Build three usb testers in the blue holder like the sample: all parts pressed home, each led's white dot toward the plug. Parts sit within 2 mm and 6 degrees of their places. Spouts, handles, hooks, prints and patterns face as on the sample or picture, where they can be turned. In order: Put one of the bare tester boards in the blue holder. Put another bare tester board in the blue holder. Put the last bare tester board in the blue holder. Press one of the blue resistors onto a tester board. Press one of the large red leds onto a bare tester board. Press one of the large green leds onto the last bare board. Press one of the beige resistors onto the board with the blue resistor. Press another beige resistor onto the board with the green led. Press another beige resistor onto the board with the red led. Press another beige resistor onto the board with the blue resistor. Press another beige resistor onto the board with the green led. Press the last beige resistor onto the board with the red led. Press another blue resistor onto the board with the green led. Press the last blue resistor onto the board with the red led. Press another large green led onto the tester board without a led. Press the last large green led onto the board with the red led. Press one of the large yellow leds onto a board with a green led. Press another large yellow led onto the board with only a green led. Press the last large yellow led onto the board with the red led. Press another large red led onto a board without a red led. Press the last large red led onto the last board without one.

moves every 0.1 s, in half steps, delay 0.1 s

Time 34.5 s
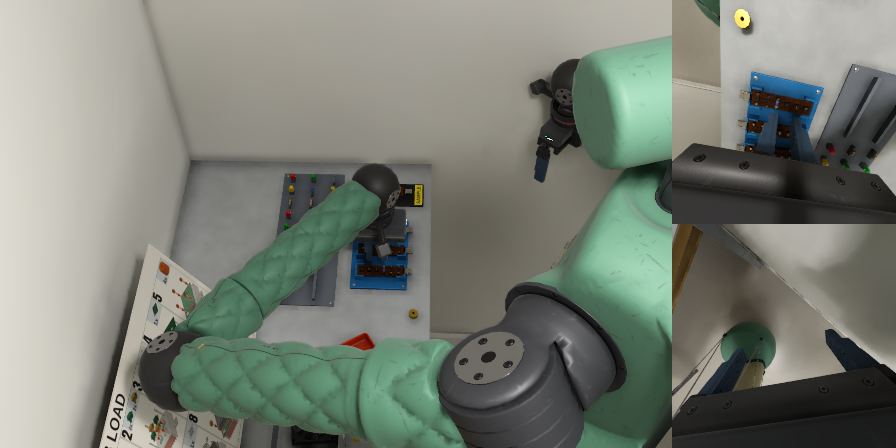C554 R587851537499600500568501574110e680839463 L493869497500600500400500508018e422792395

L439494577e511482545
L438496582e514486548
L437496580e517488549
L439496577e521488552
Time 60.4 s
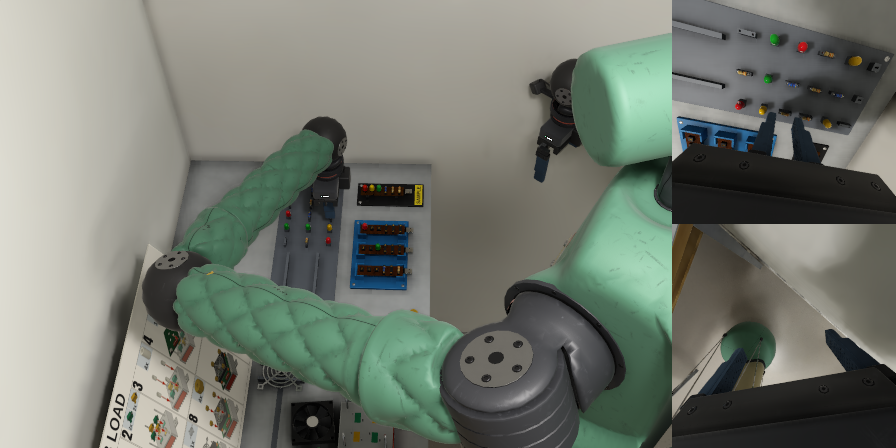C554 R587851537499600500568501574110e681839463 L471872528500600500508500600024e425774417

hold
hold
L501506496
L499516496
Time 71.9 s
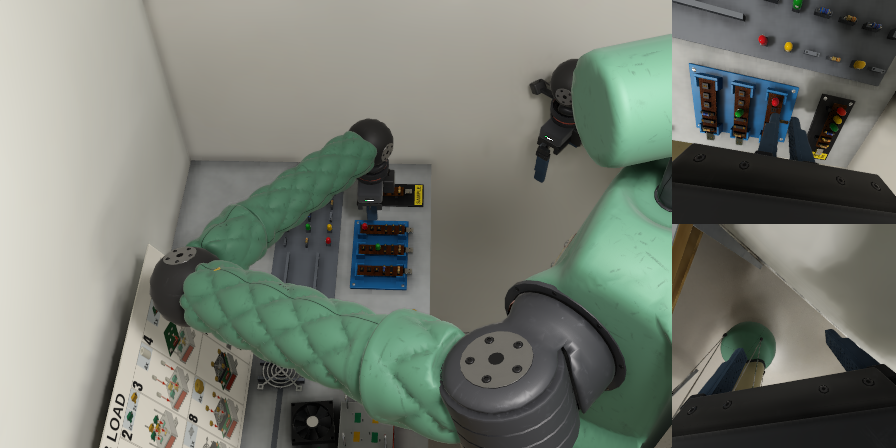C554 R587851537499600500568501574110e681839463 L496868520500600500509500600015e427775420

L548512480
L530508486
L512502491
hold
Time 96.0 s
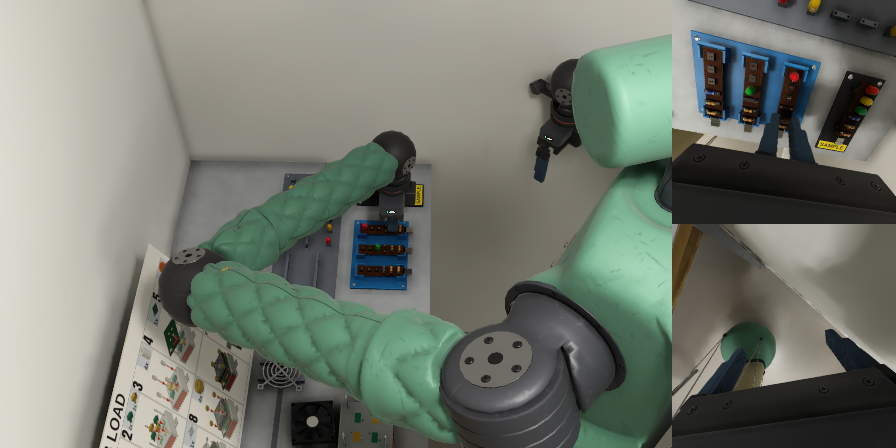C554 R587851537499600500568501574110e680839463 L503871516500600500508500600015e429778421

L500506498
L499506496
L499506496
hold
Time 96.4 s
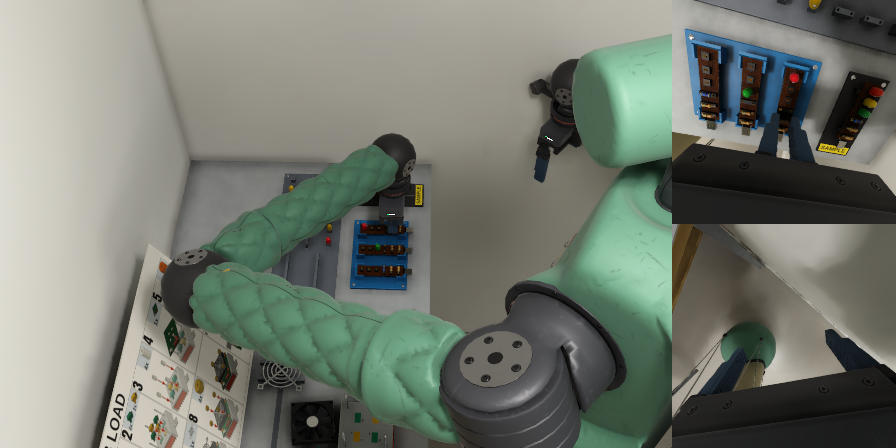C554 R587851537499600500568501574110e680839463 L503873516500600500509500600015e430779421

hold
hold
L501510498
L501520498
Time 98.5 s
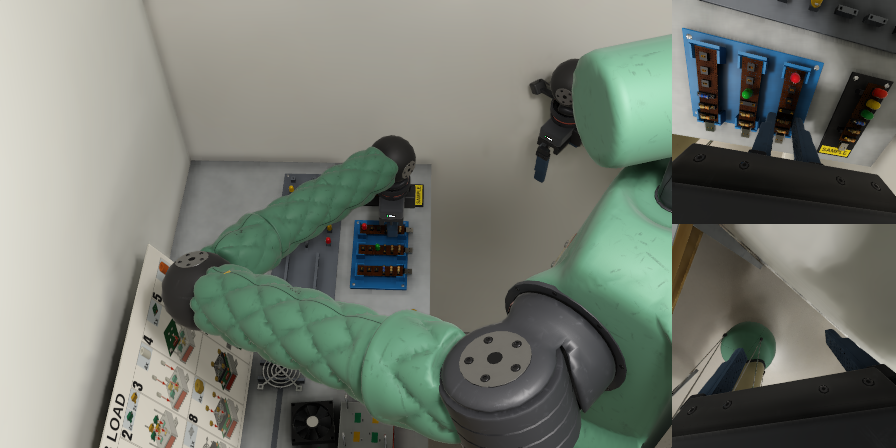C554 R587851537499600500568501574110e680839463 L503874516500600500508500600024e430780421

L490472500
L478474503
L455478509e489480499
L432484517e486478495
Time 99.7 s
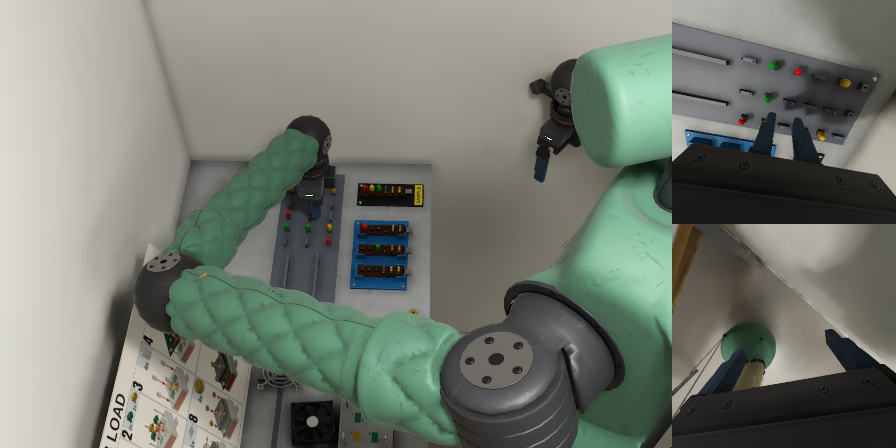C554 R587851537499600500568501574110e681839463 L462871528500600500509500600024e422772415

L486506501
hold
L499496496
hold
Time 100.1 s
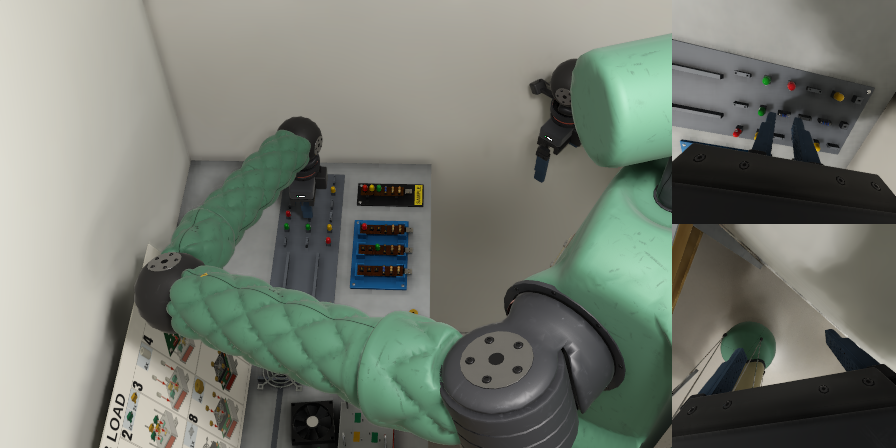C554 R587851537499600500568501574110e681839463 L460872528500600500508500600024e423772415

L500498498
L501504498
L501512498
L500516498
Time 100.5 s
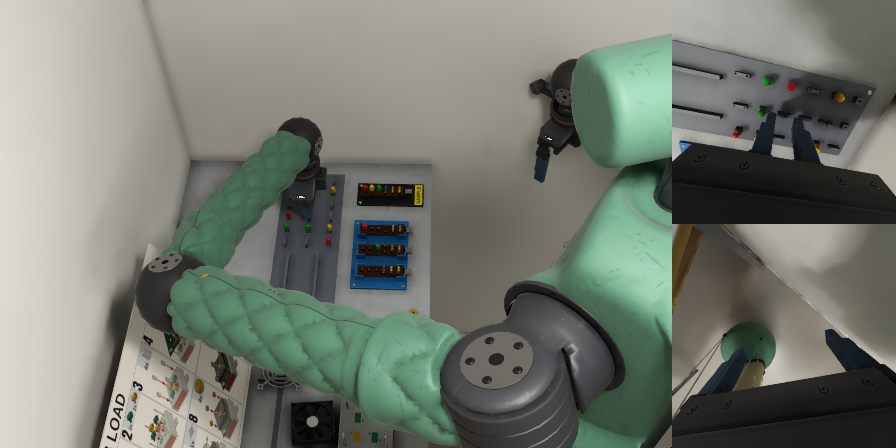C554 R587851537499600500568501574110e681839463 L460873528500600500509500600024e423773416

L500516498
L500510498
L501504496
L501500496
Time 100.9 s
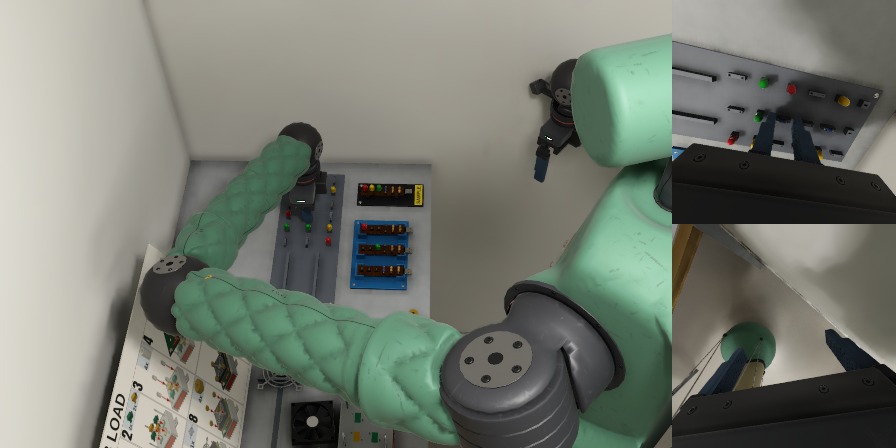C554 R587851537499600500568501574110e681839463 L460876529500600500509500600024e424775416

hold
L500498498500500500492
hold
L501496498
hold
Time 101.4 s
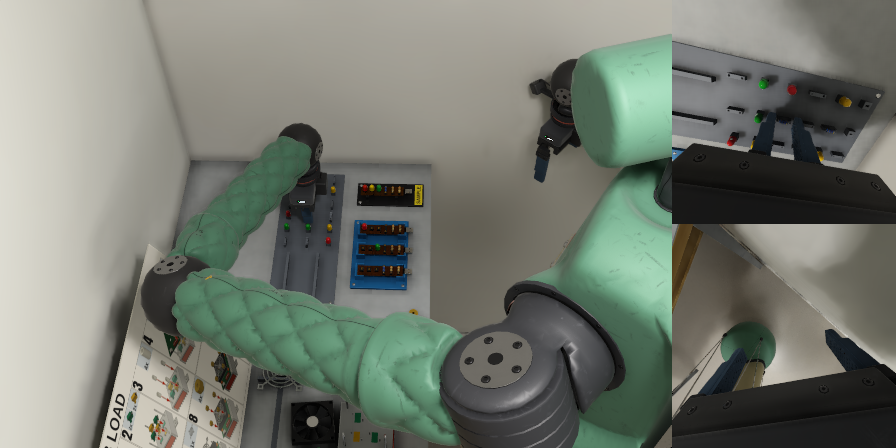C554 R587851537499600500568501574110e681839463 L460877529500600500509500600023e424775416

L499496496500500500493
hold
L500494498
L501482498
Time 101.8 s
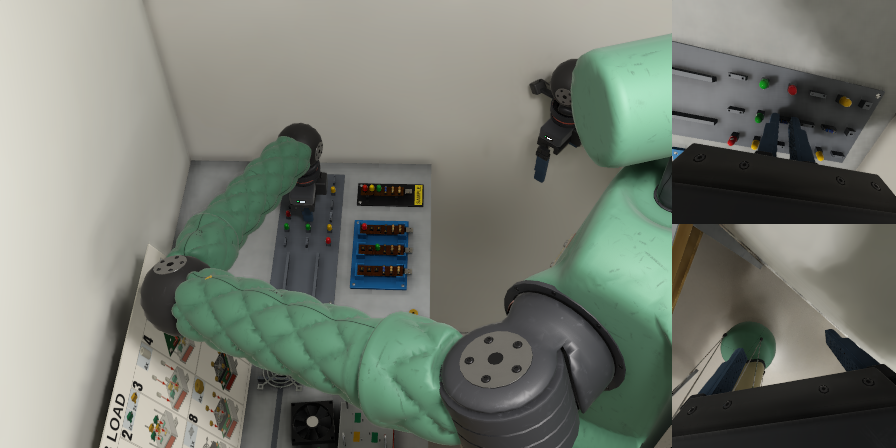C554 R587851537499600500568501574110e681839463 L460877528500600500509500600015e424775416

L503468497
L510460491
L520462483
L540470471e493488498
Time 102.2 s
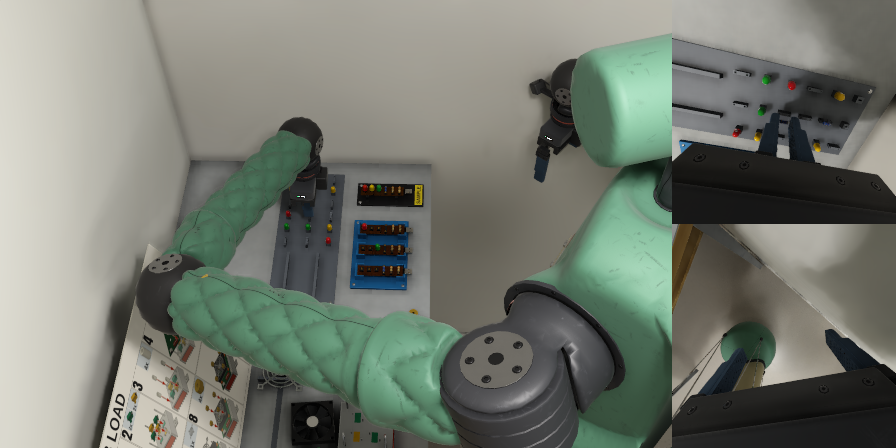C554 R587851537499600500568501574110e681839463 L461870528500600500508500600015e422772414

L560482460e495492497
L578490449
L587494443
L590500440500498500500
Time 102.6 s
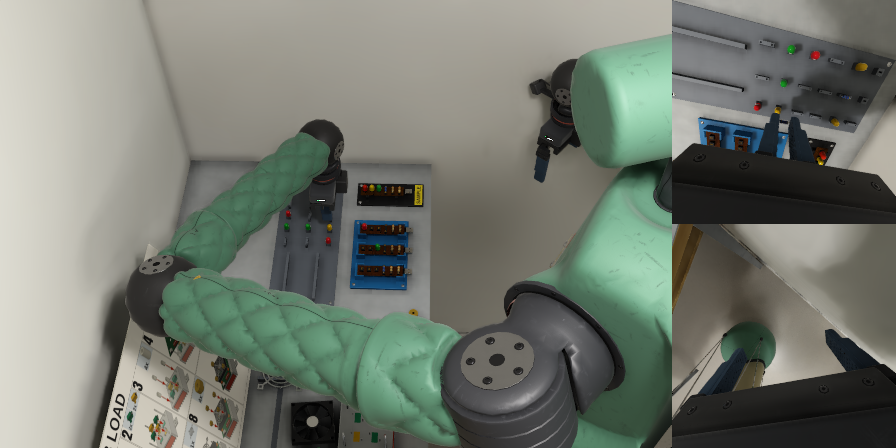C554 R587851537499600500568501574110e681839463 L475867519500600500509500600015e420771412

L590502440
L583508446e511520503
L569512456e512518507
L549512467
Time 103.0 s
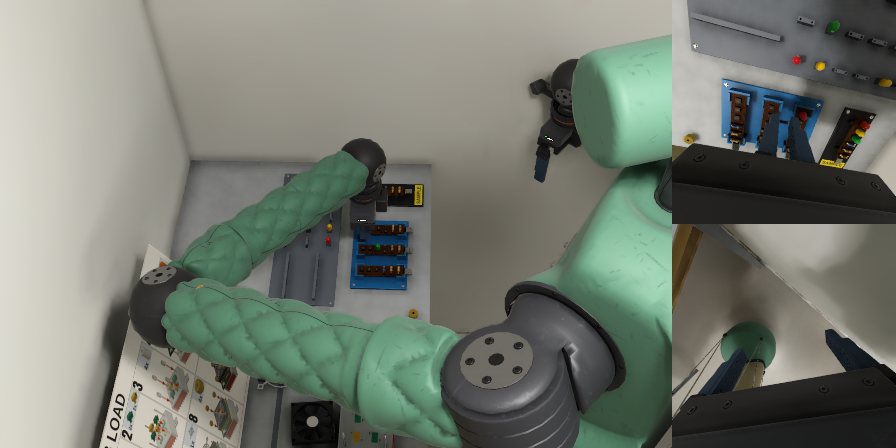C554 R587851537499600500568501574110e681839463 L491868508500600500507500600015e421774411

L530510478
L514504488
L503500495
hold
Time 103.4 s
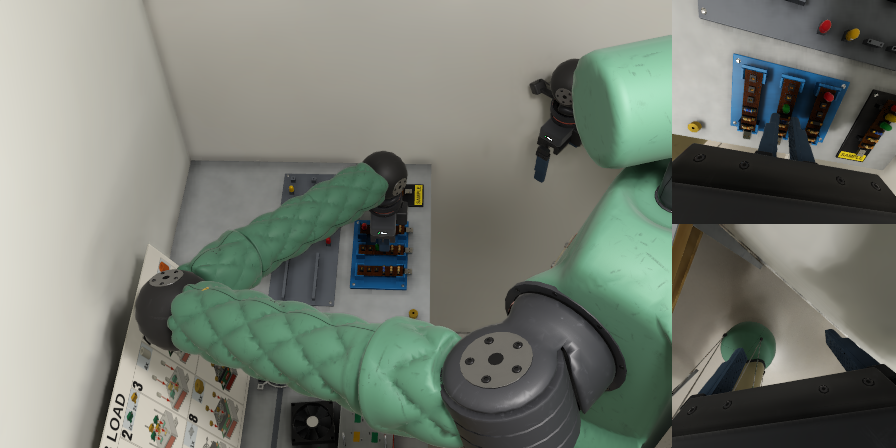C554 R587851537499600500568501574110e680839463 L499871504500600500508500600015e422777411

hold
L500502498
L500506498
L500508498
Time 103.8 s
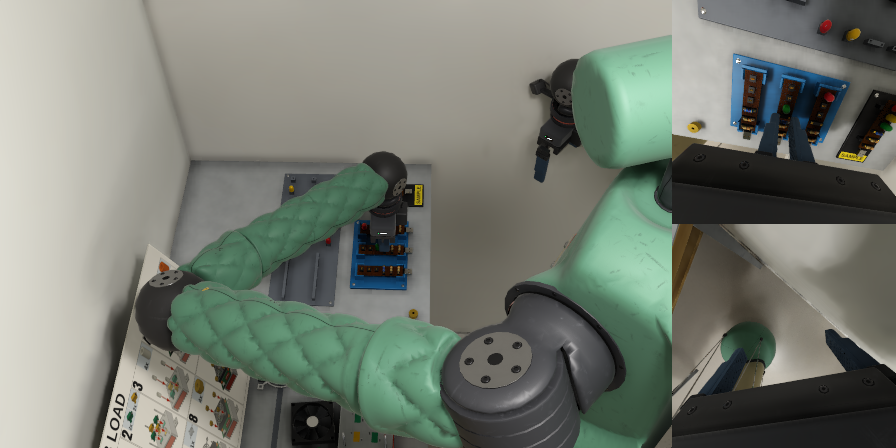C554 R587851537499600500568501574110e680839463 L499872504500600500508500600015e422778411

L500506498
L501506496
L501506496
hold
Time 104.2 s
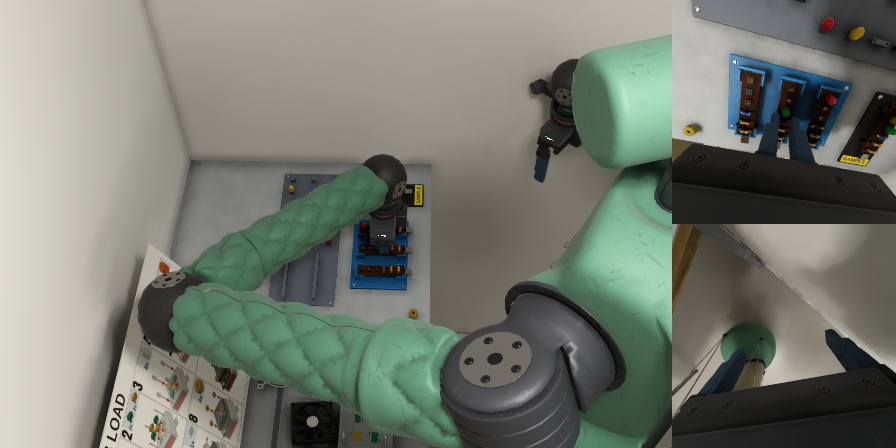C554 R587851537499600500568501574110e680839463 L499873504500600500508500600015e423778411

hold
L500498498
hold
L500500498
L500510498
L500520498
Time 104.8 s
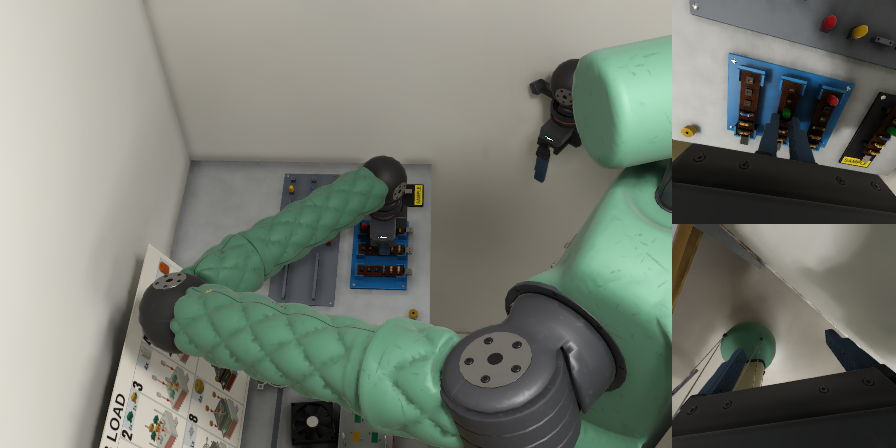C554 R587851537499600500568501574110e680839463 L499874504500600500508500600015e423779411

L499522496
L499520496
L499510496
L499500496
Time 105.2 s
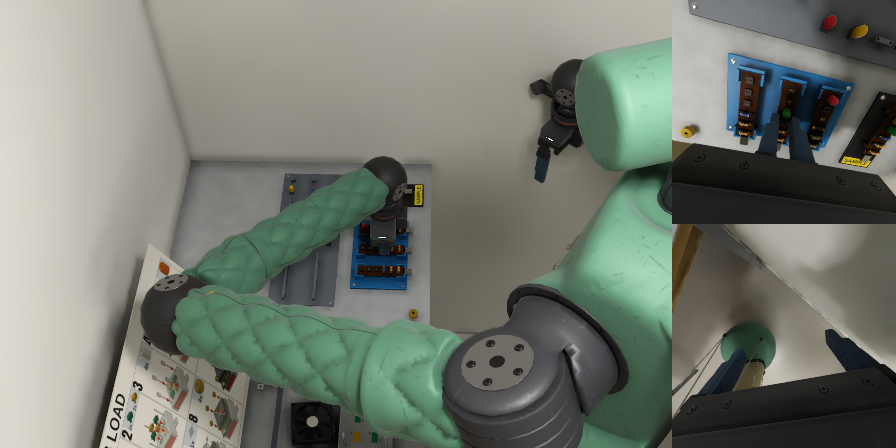C554 R587852537499600500568501574110e680839464 L499874504500600500508500600015e423779411

hold
L499498496
hold
hold
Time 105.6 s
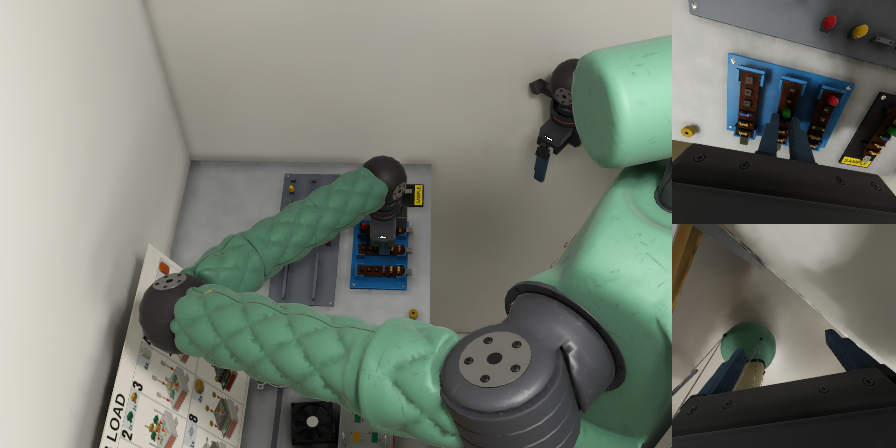C554 R587852537499600500568501574110e680839464 L499874504500600500508500600015e423779411

L499498496500500500510
L500498498500500500509
hold
hold
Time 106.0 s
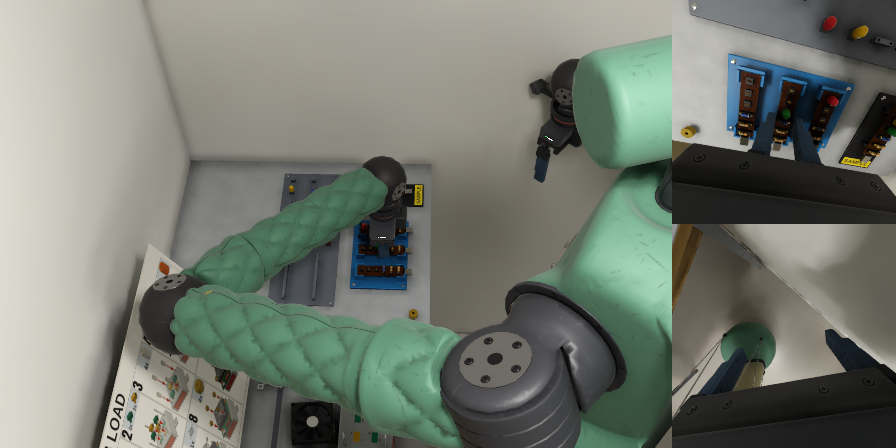C554 R587851537499600500568501574110e680839463 L498874504500600500508500600024e423779411

hold
hold
L501494496
L501486496
L500478498
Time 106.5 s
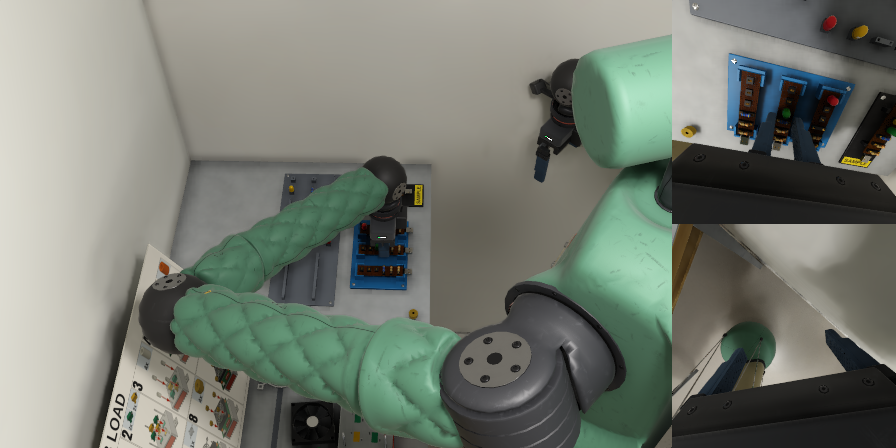C554 R587851537499600500568501574110e680839463 L498874504500600500508500600024e423779411

L493474506
L484474517
L467480533
L454486549e506482523
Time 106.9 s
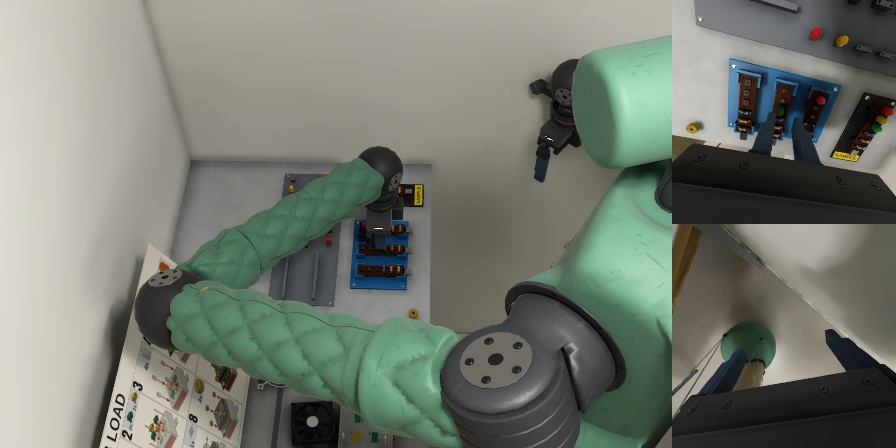C554 R587851537499600500568501574110e680839463 L496869507500600500508500600024e422777411

L441492562e509482527
L433494570
L431498571
L431496571
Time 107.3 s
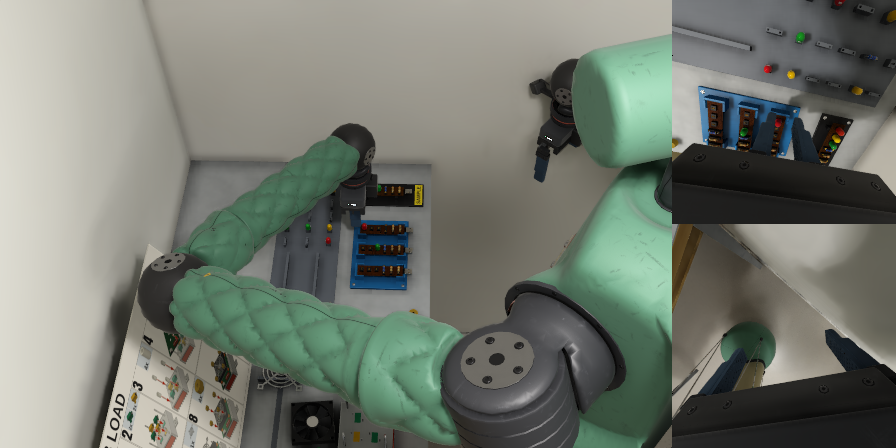C554 R587851537499600500568501574110e681839463 L481868523500600500508500600024e424773417

L431498571
L434500572e533498548
L436508566e534500547
L448510554
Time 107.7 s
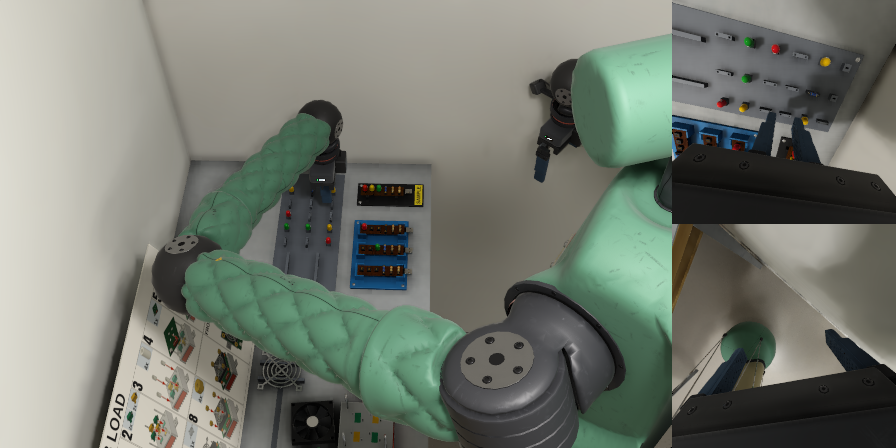C554 R587851537499600500568501574110e681839463 L468869537500600500508500600024e428772423

L464512536
L478508520502502501500
L490504509
hold
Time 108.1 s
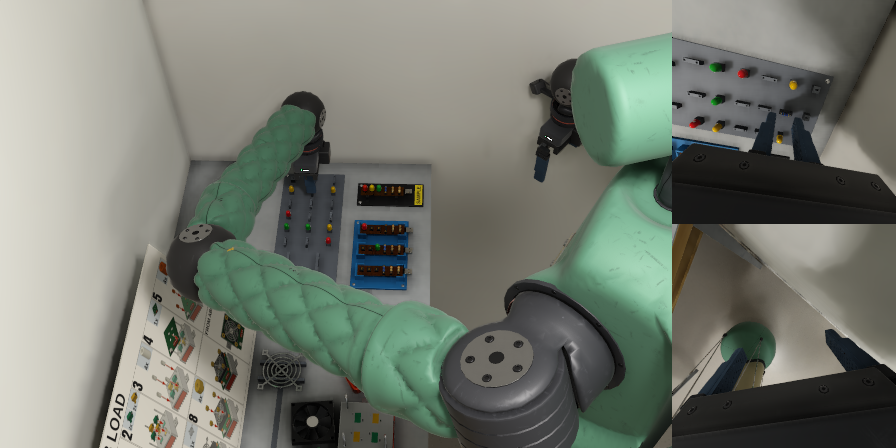C554 R587851537499600500568501574110e681839463 L461872545500600500509500600024e433773429

L501496498500500500500
hold
L500498498
L500506498
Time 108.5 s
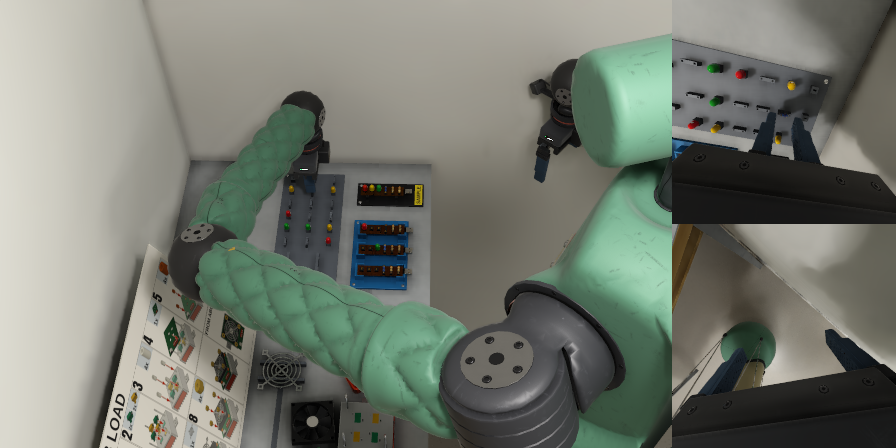C554 R587851537499600500568501574110e681839463 L461872545500600500509500600024e433773429

L499514496
L501518496
L501516496
L501510498
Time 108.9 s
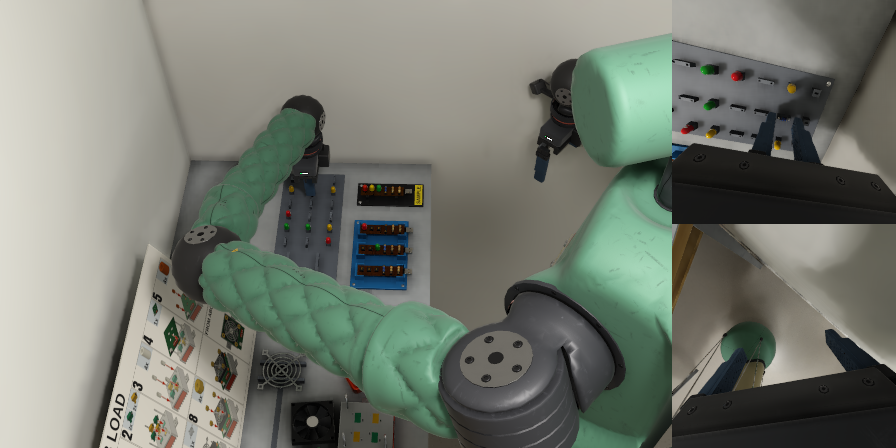C554 R587851537499600500568501574110e681839463 L461875545500600500509500600024e434775429

L500504498
hold
hold
L499496496500500500492
hold
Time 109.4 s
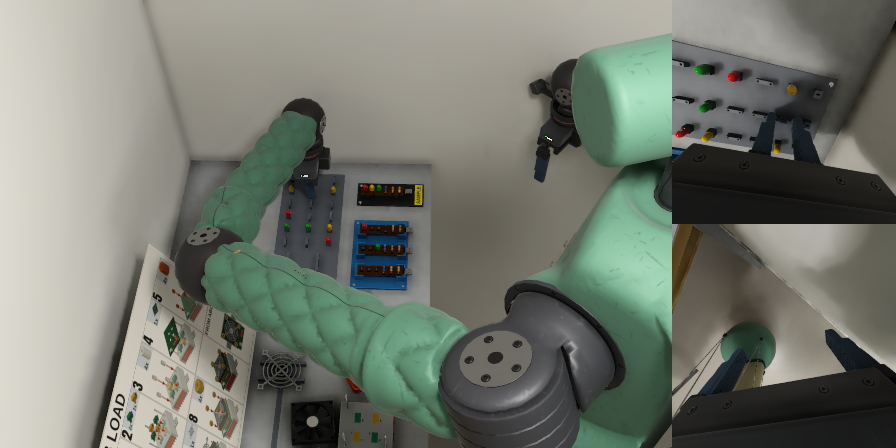C554 R587851537499600500568501574110e681839463 L461877545500600500509500600024e435776429

hold
L501496498500500500494
hold
L501496498500500500494
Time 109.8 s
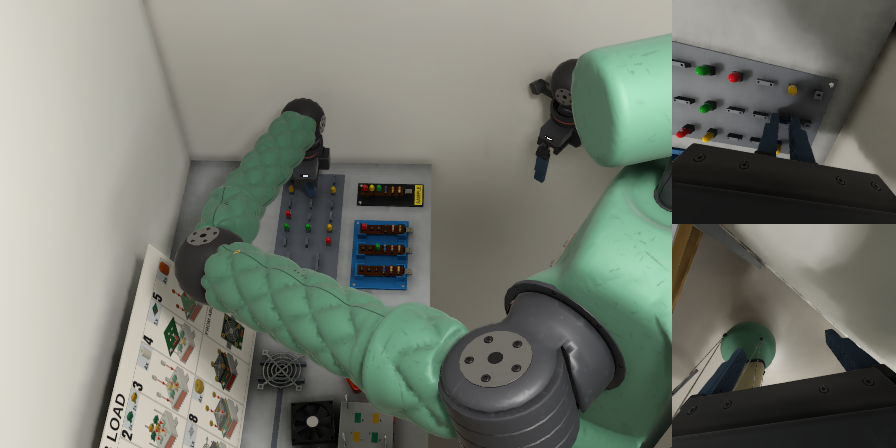C554 R587851537499600500568501574110e681839463 L461877545500600500509500600015e435776429

L500494498
L500482498
L501468496
L510460489e492478502
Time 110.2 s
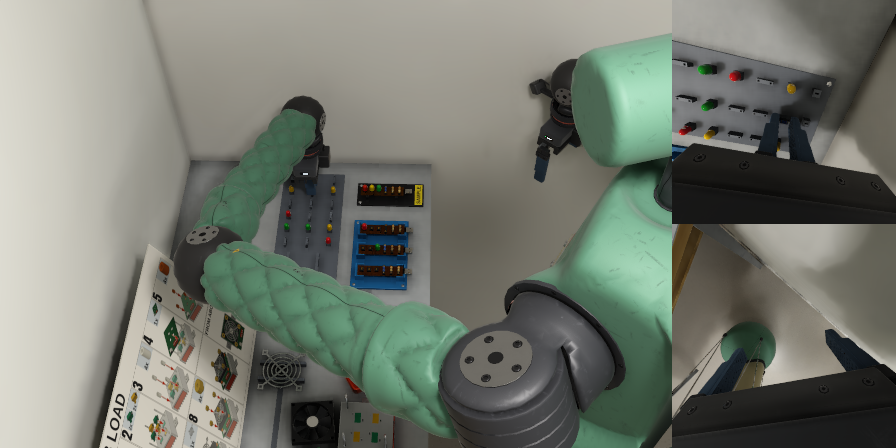C554 R587851537499600500568501574110e681839463 L461875545500600500509500600015e434776429

L522460480e491484498
L541468467e490492492
L561480454e490500486
L576490442e492506484
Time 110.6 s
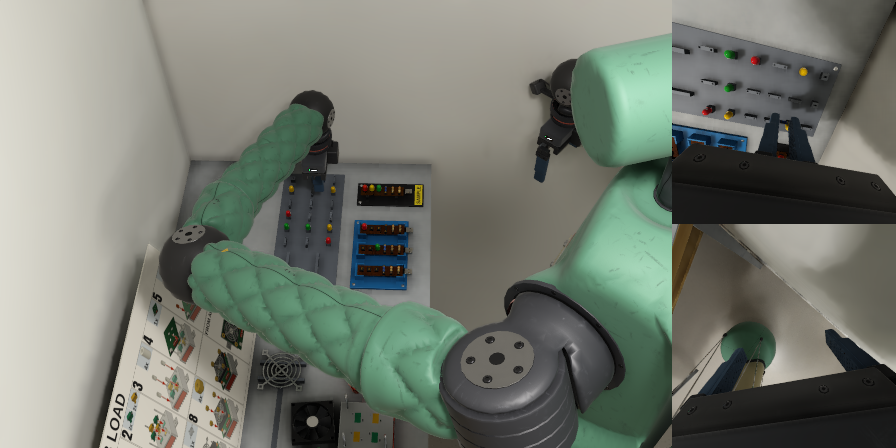C554 R587851537499600500568501574110e681839463 L469868539500600500509500600015e429771426

L587496435500498500500e494510485
L592500430e497514486
L588502433e501520489
L580506439e505520495
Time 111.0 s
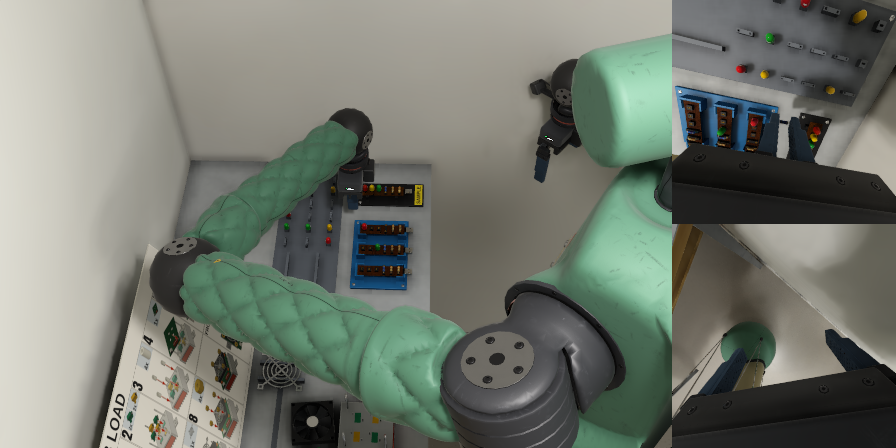C554 R587851537499600500568501574110e681839463 L486868527500600500508500600015e427772422

L569512448e508520498
L548512463
L529510476
L515506486
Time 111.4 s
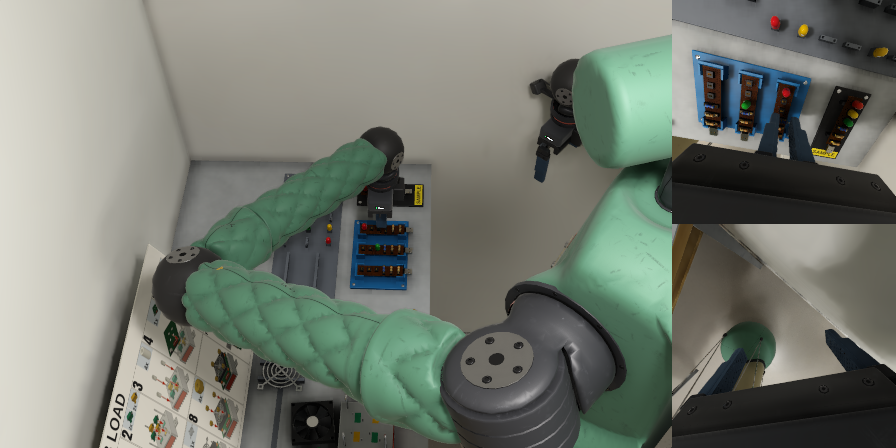C554 R587851537499600500568501574110e680839463 L498870517500600500508500600015e427776420

hold
hold
hold
L500502498
L500506498
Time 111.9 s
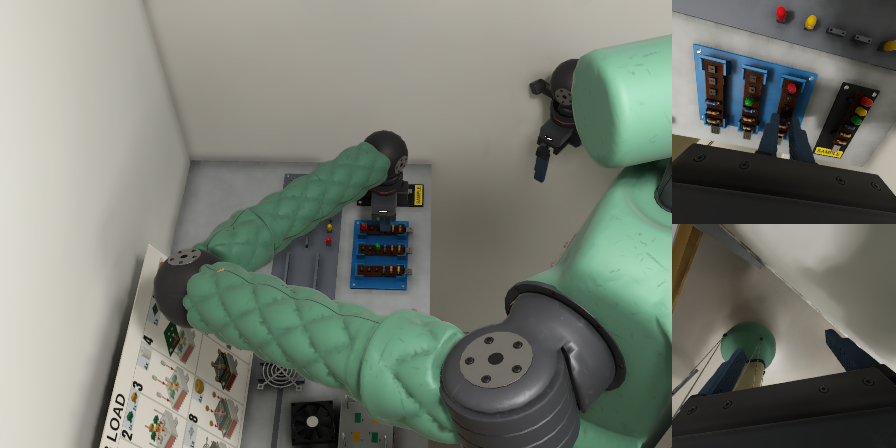C554 R587851537499600500568501574110e680839463 L499871516500600500508500600015e428777420

L500508498
L500506498
L500506498
L501506498
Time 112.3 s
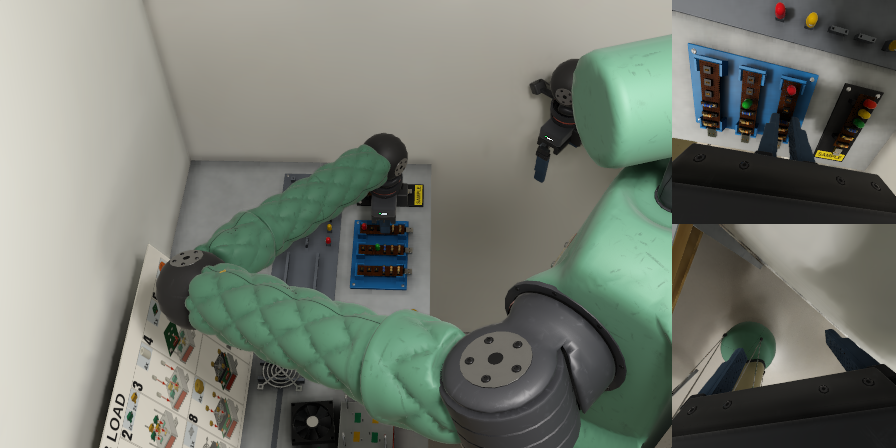C554 R587851537499600500568501574110e680839463 L499873516500600500508500600015e428778420

L501502496
hold
hold
hold
L500510498
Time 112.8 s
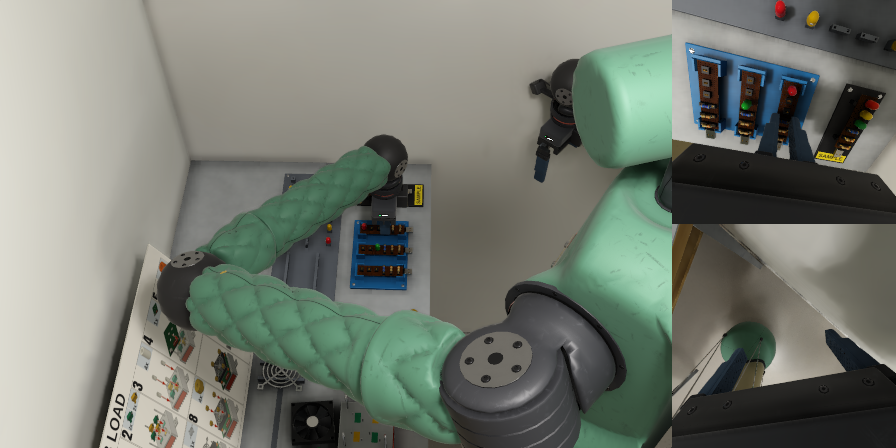C554 R587851537499600500568501574110e680839463 L499874516500600500508500600015e429778420

L500520498
L499520496
L499518496
L499510496
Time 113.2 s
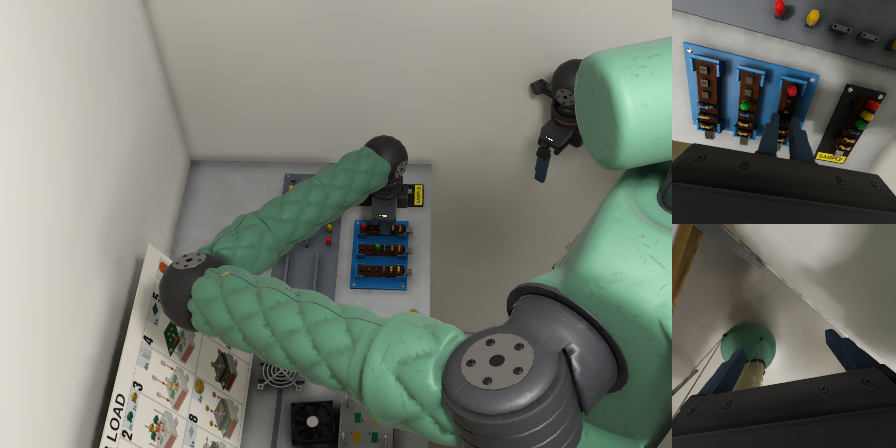C554 R587851537499600500568501574110e680839464 L499874517500600500508500600015e429779420

L499500496
L499498496
hold
hold
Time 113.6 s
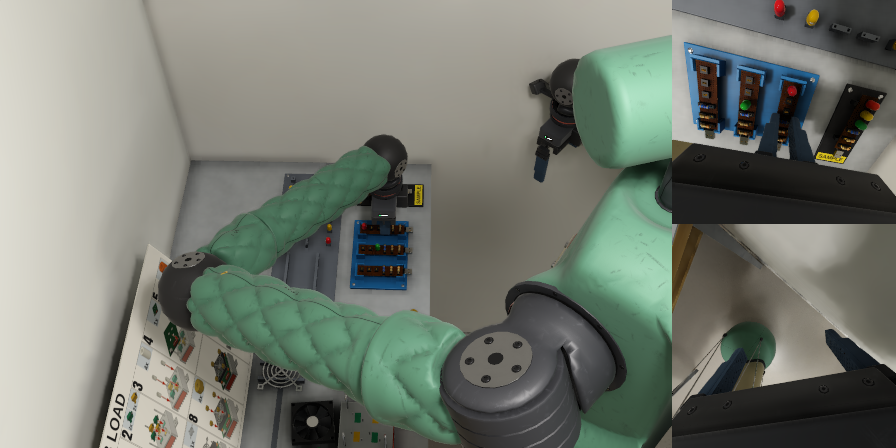C554 R587852538499600500568501574110e680839464 L499874517500600500508500600015e429779420

hold
L501498496500500500510
L499498496500500500509
L500498498
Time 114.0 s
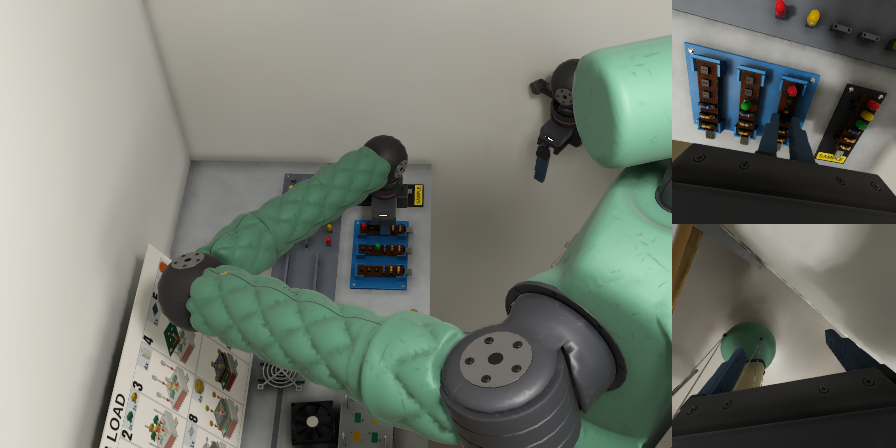C554 R587851537499600500568501574110e680839463 L499874516500600500508500600024e429779420

hold
L501496498
hold
L501494498
L501486498
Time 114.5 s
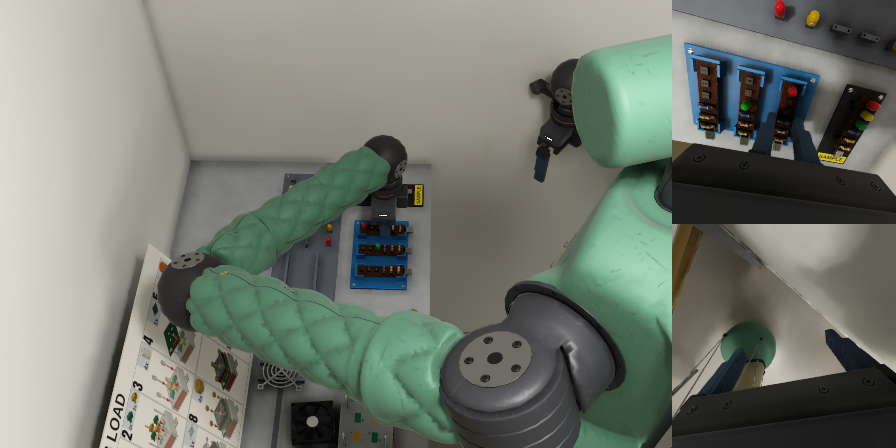C554 R587851537499600500568501574110e680839463 L499874516500600500508500600024e429779420

L499478496
L489474499
L477474500500500500495
L457478501e486480493
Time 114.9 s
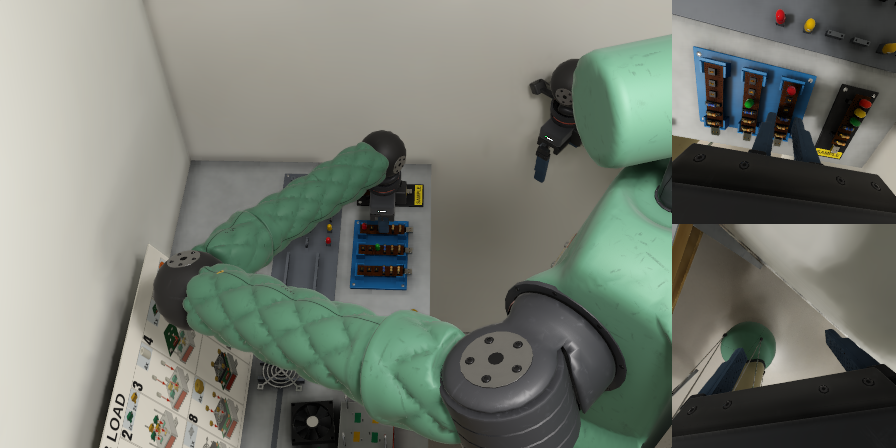C554 R587851537499600500568501574110e680839463 L498870517500600500508500600024e428777419

L437486503e482480486
L421492505e481484480
L413496505
L408498504
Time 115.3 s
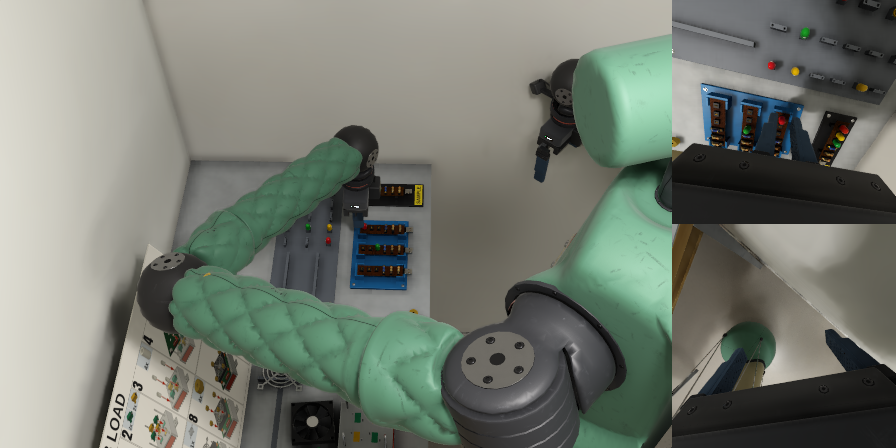C554 R587851537499600500568501574110e680839463 L481868518500600500508500600019e422772414

L408502504
L414508503
L429512503
L451512502
